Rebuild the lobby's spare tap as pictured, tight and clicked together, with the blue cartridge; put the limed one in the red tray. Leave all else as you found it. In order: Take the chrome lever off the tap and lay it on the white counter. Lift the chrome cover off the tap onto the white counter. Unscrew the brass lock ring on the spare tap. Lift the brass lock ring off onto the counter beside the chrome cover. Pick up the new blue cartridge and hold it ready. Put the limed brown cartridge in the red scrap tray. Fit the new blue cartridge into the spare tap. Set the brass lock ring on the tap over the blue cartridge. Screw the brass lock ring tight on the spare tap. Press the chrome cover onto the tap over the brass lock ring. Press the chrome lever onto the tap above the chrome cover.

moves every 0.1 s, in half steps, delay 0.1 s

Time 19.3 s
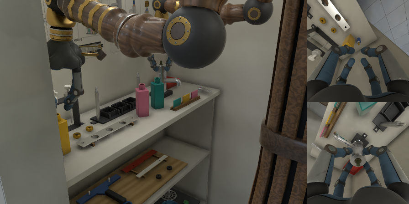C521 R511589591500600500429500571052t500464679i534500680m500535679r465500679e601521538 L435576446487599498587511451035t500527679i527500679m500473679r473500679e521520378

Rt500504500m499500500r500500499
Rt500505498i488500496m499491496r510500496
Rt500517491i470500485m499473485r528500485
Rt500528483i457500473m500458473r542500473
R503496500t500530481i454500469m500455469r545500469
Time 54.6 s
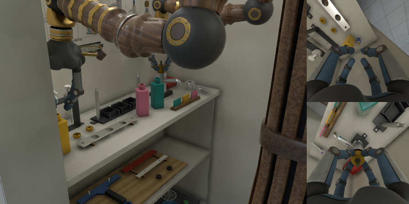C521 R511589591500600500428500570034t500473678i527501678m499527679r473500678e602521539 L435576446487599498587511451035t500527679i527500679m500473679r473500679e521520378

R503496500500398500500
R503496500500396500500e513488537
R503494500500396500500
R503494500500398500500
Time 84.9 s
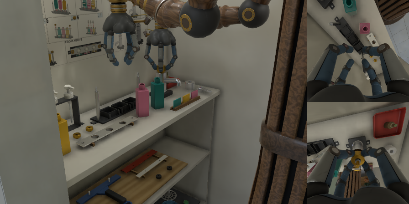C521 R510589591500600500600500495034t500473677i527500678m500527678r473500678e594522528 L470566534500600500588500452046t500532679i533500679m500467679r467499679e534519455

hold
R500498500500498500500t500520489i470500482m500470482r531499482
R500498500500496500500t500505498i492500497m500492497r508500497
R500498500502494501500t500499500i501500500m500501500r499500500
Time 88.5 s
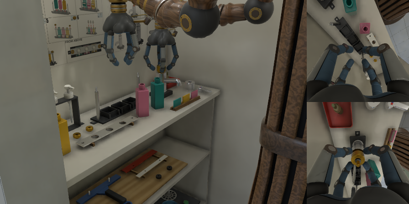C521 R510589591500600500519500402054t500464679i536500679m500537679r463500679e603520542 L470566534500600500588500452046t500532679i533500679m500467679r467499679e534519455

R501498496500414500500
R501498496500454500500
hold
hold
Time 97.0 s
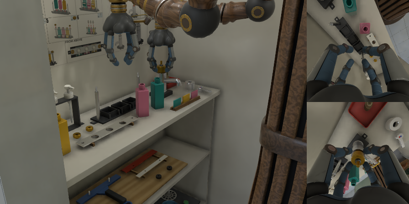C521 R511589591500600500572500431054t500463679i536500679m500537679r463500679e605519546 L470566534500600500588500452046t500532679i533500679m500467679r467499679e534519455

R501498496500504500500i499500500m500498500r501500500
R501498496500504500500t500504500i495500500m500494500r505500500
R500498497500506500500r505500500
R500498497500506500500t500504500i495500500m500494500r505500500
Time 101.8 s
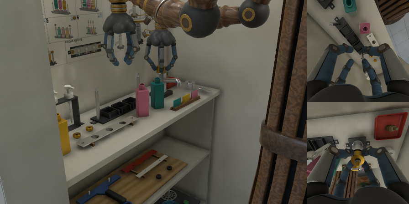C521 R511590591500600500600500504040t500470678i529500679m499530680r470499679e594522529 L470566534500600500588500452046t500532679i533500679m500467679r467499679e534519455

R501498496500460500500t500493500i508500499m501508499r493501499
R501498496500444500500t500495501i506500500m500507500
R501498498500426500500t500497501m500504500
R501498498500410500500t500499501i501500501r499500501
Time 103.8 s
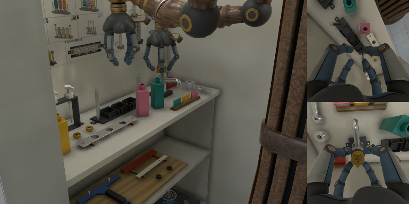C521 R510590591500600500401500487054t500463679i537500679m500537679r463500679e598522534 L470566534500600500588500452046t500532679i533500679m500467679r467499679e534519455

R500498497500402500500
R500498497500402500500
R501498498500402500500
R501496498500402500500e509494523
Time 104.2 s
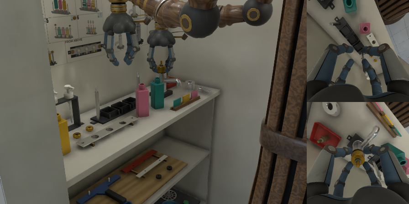C521 R510590591500600500429500429054t500463679i537500679m500537679r463500679e600522536 L470566534500600500588500452046t500532679i533500679m500467679r467499679e534519455

R501498496500402500500
R501498496500402500500
R500498497500400500500
R501498498500398500500
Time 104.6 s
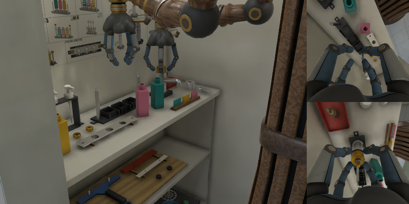C521 R510590591500600500506500400054t500463679i537500679m500537679r463500679e602521540 L470566534500600500588500452046t500532679i533500679m500467679r467499679e534519455

R503498497500398500500e513488534
R501498496500428500500
R501498498500470500500
hold
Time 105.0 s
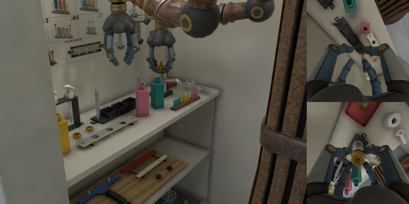C521 R511590591500600500565500424054t500463679i537500679m500537679r463500679e604519545 L470566534500600500588500452046t500532679i533500679m500467679r467499679e534519455

hold
R501498496500504500500t500501500i499500500r502500500
R501498496500506500500t500505500i495500500m500496500r506500500
R500498497502506501500i495500500
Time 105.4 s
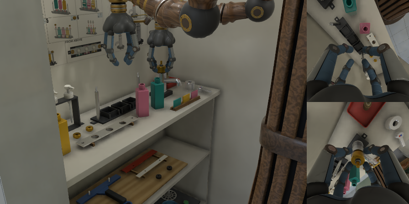C521 R511590591500600500569500428054t500464679i536500679m500537679r464500679e604519545 L470566534500600500588500452046t500532679i533500679m500467679r467499679e534519455

R500498497502506501500t500505500i494500500m500496500r506500500
R500498497500506500500t500505500i494500500m500496500r506500500
R501496496500508500500t500505500i494500500m500496500r506500500
R503498497500518500500t500505500i499500499m500496500r501500499
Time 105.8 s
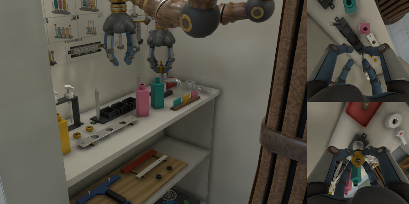C521 R510590591500600500566500425043t500470679i530500679m500533679r470500680e604519545 L470566534500600500588500452046t500532679i533500679m500467679r467499679e534519455

R501498496500530500500t500500499m500495500
R501498496500548500500t500507497i490500496m500493497r512499495
R501498496500568500500t500519490i471500486m500475487r530499485
R500498497500584500500t500529483i459501474m499463476r541500474
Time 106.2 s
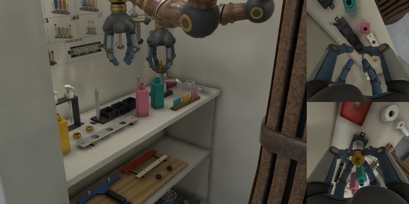C521 R510590591500600500547500412039t500471679i529499679m501529679r471500679e603520543 L470566534500600500588500452046t500532679i533500679m500467679r467499679e534519455

R500498497500594500500t500533479i453501467m499457469r547500466
R501498496500598500500
R501496496501598498500i454500467
R501496496501598498500
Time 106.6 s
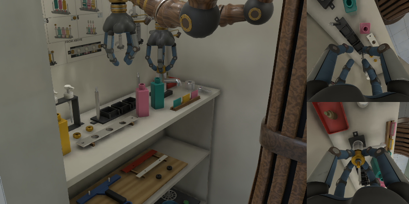C521 R511590591499600500489500401035t500474678i527500679m500528678r473501679e601521538 L470566534500600500588500452046t500532679i533500679m500467679r467499679e534519455

R500498497500600500500i455499467
R500496497500600500500
R498496496500600500500
R498498496500598500500
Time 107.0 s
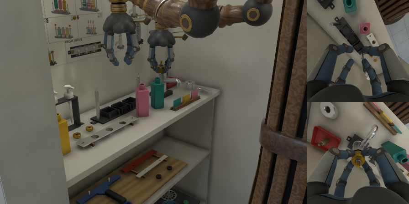C521 R511590591500600500418500442035t500474678i527500679m500528678r473501679e599522535 L470566534500600500588500452046t500532679i533500679m500467679r467499679e534519455

R500496497500598500500
R500496497500600500500e495498503
R498496499502600501500
R498496499502598501500
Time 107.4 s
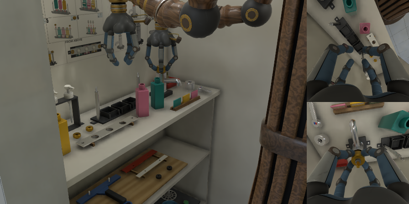C521 R511590591500600500401500514035t500474678i527500679m500528678r473500679e598522533 L470566534500600500588500452046t500532679i533500679m500467679r467499679e534519455

R498496499500598500500
R498496499500596500500
R498496499500594500500
R498496499502594501500
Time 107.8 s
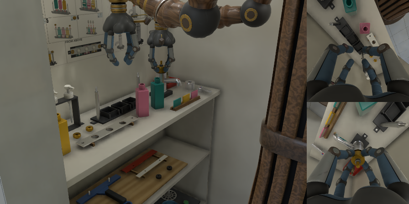C521 R511590591501600500429501571035t500474678i527500679m500528678r473500679e596522532 L470566534500600500588500452046t500532679i533500679m500467679r467499679e534519455

R500496500502596501500
R500496500502596501500
R500496500500594500500
R500496500500594500500
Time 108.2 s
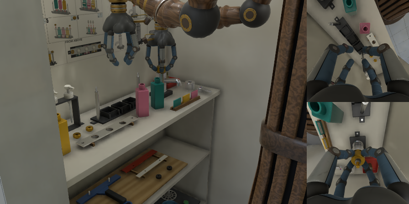C521 R511590591500600500503500600035t500474678i527500679m500528678r473500679e595522530 L470566534500600500588500452046t500532679i533500679m500467679r467499679e534519455

R500496500502596501500
R501496498502596501500
R501496498502596501500
R501496498501590498500e498498506
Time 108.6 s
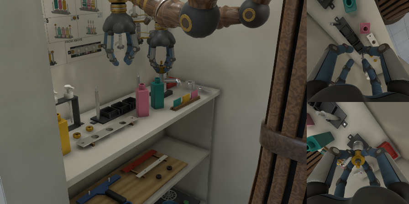C521 R510590591500600499561501579035t500474678i527500679m500528678r473501679e594523529 L470566534500600500588500452046t500532679i533500679m500467679r467499679e534519455

R500496500501580498500
R500496500500568500500i455506468m493457469r545494468
R503496500502554501500i455510468m489457469r544488469
R503496500502542501500i455512468m486457469r543485469
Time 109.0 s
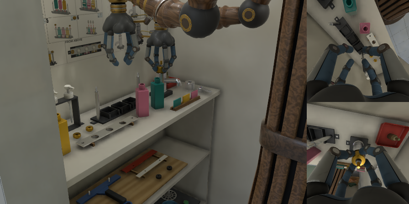C521 R510590591500600499597500522033t500475678i527491678m510528677r475510678e594523529 L470566534500600500588500452046t500532679i533500679m500467679r467499679e534519455

R502496501500534500500i455514468m485458469r543484469
R502496501501526498500i455515468m484458469r543482469
R503496500501516498500
Rt501531480i456517468m482458469r543480468
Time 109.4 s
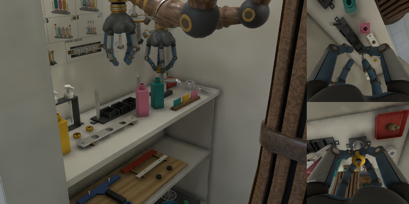C521 R510590591500600500600500498033t500474678i527492678m510527677r476510678e594523528 L470566534500600500588500452046t500532679i533500679m500467679r467499679e534519455

Rt501531480i456518468m481458469r543479467
Rt501531480i456519468r543478467
Rt501520489i469510482m490470482r531486482
R503498500t500504498i494502498m498495498r506498498
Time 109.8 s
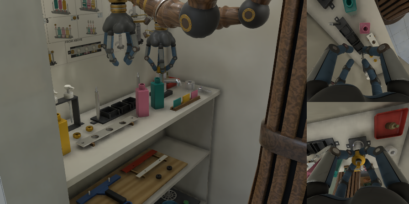C521 R510590591500600500600500497033t500474678i527492678m509527677r475509678e594523528 L470566534500600500588500452046t500532679i533500679m500467679r467499679e534519455

Rt500499500i501500500m500501500r500501500
R503502500t500499500m500501500r499500500
Rt500499499i502501499m499502499r499499499
R501500498t500499499i502501500m499502500r499499499
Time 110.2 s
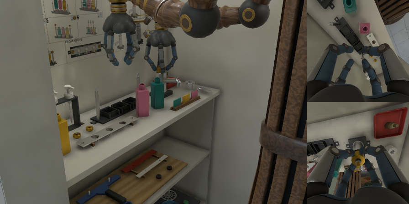C521 R510590591500600500600500495038t500472679i528491678m510529678r473510679e594523528 L470566534500600500588500452046t500532679i533500679m500467679r467499679e534519455

R501498498t500493500i508503501m497508501r491496500
R501496498t500485501i513505501m494513502r484495500
R501486496500498500500t500485500i514506500m493514501r482492500
R501466496500496500500t500491500i510505500m494509500r490494500
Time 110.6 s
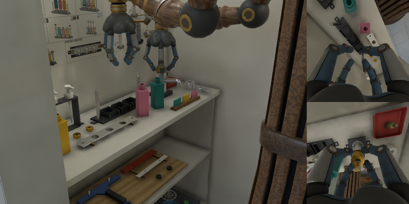C521 R511590592500600500600500495053t500463679i536494679m507536678r464507678e594523528 L470566534500600500588500452046t500532679i533500679m500467679r467499679e534519455

R503452497500490500500i505503500m497504500
R503446500500478500500m498501500
R507448501500468500500
R512450505500464500500
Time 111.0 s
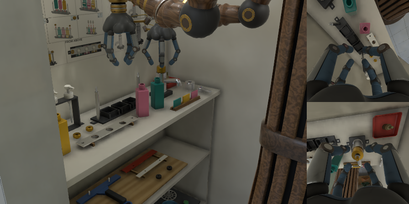C521 R511583591500600500600500501071t500454679i545499679m501545678r454501678e594523528 L470566534500600500588500452046t500532679i533500679m500467679r467499679e534519455

R521458510498464499500
R528468516498464499500
R537482521500464500500i500501500
R540496524501464498500
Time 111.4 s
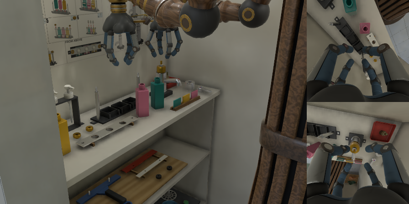C521 R515572594500600500595501531071t500454679i545499679m500545678r454501678e595522530 L470566534500600500588500452046t500532679i533500679m500467679r467499679e534519455

R540508524501464498500
R539518522500464500500
R539524522500464500500
R537526521501464498500
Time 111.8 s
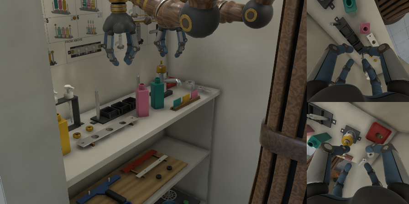C521 R524574600500600500583501556071t500454679i545500679m500545678r454501678e598523529 L470566534500600500588500452046t500532679i533500679m500467679r467499679e534519455

R536526520501464498500
R533528517500464500500
R533530517500464500500
R533532517501464498500
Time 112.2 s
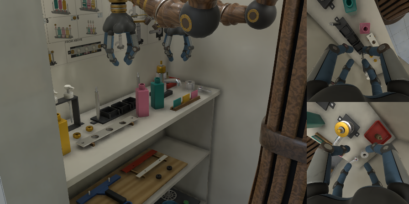C521 R531580605500600499564501577071t500454679i545500679m500545678r454501678e600524528 L470566534500600500588500452046t500532679i533500679m500467679r467499679e534519455

R530532517503464500500
R528534516500464500500
R528534516500466500500
R528536516500466500500
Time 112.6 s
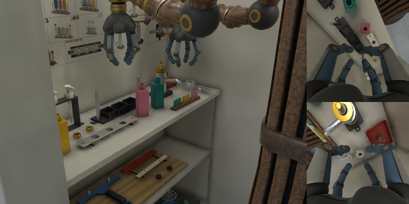C521 R538588609500600499541501591071t500454679i545500679m500545678r454501678e602524527 L470566534500600500588500452046t500532679i533500679m500467679r467499679e534519455

R530536515503464500500
R527536515503464500500
R526538512500464500500
R524538512500464500500
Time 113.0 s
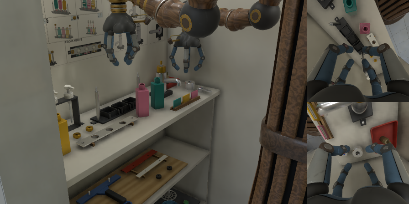C521 R544597613500600500514500599071t500454679i545500679m500545678r454501678e603524527 L470566534500600500588500452046t500532679i533500679m500467679r467499679e534519455

R521540510502468501500
R513544506502476501500
R509540502501484498500
R503520500501492498500
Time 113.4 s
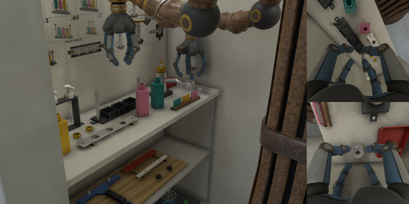C521 R548606616500600499491501600071t500454679i545500679m500545678r454501678e604524528 L470566534500600500588500452046t500532679i533500679m500467679r467499679e534519455

hold
hold
R501496496
R501502496t500504500i496500500m500497500r503499500
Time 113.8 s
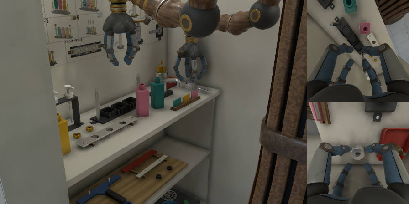C521 R549609616500600500487500599071t500454679i545500679m500545678r454501678e604524529 L470566534500600500588500452046t500532679i533500679m500467679r467499679e534519455

R501516496i495500500m500496500r504499500
R500528494t500504500i495500500
R498530496t500504500i495500500m500496500r504500500
R500526497t500504500i495500500m500496500r504500500
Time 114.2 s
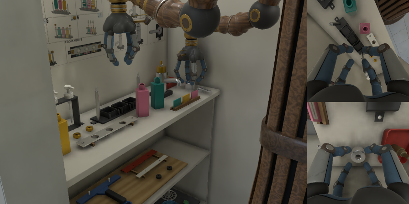C521 R549613616501600500487500599064t500458679i541500679m500542678r458500678e604524529 L470566534500600500588500452046t500532679i533500679m500467679r467499679e534519455

R500518497t500504500i495500500m500496500r504500500
R501510496t500504500i495500500m500496500r504500500
R501504496t500504500i495500500m500496500r504500500
Rt500504500i495500500m500496500r504500500
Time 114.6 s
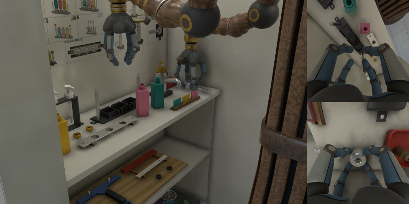C521 R549618616501600500487500599052t500464679i534500679m500536678r463500678e603523530 L470566534500600500588500452046t500532679i533500679m500467679r467499679e534519455

Rt500504500i495500500m500496500r504500500
Rt500504500i498500499m500496500r504500500
Rt500499500i498500499m500499500r500501500
Rt500509495i484500492m500485493r515500493
R500488497500498500500t500522488i467500481m500468482r532500482
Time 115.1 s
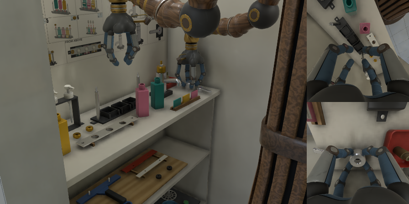C521 R549618616500600500487500599047t500467679i532500679m500534679r465500679e603523530 L470566534500600500588500452046t500532679i533500679m500467679r467499679e534519455

R497466495500494500500t500532481i454500468m500456470r545500470
R488442490500490500500i455500469r544500471
R474422481500484500500t500530482i456500470
R461412472500480500500
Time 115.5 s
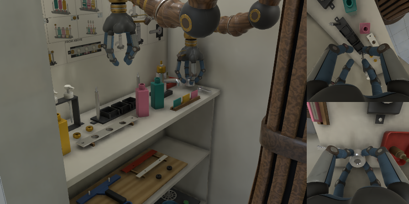C521 R548613615500600500484500599042t500470677i529500678m500531677r467500677e604524528 L470566534500600500588500452046t500532679i533500679m500467679r467499679e534519455

R452412464500478500500e497500503
R446418462500478500500
R445422463498478499500
R440422459498478499500
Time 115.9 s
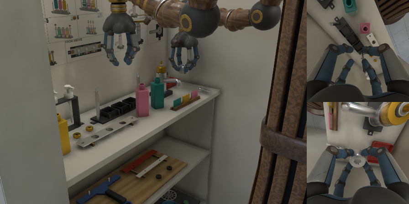C521 R538593609500600501468499595042t500470677i529500678m500531677r467500677e604524526 L470566534500600500588500452046t500532679i533500679m500467679r467499679e534519455

R440424457498478499500
R435430455500478500500
R432434453499478502500
R435446453497480500500
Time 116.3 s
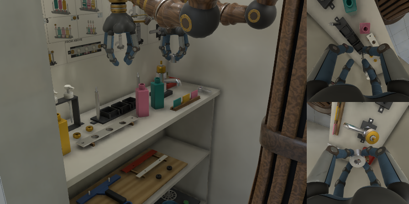C521 R525577600500600501452499588042t500470677i529500678m500531677r467500677e600523529 L470566534500600500588500452046t500532679i533500679m500467679r467499679e534519455

R440466459498482499500
R453490468500486500500
R474514481499492502500
R491524489499494502500
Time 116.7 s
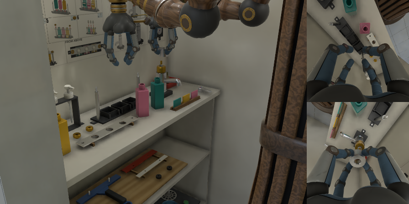C521 R512570592501600501441500581042t500470677i529500678m500531677r467500677e595522533 L470566534500600500588500452046t500532679i533500679m500467679r467499679e534519455

R500514494
hold
hold
hold
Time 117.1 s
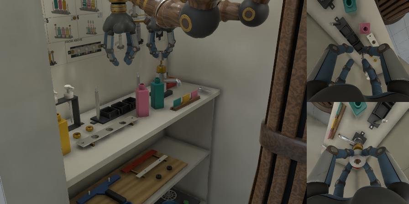C521 R511573591500600500439500579042t500470677i529500678m500531677r467500677e595522532 L470566534500600500588500452046t500532679i533500679m500467679r467499679e534519455

R498510499
R497524500
R498536499
R501542498
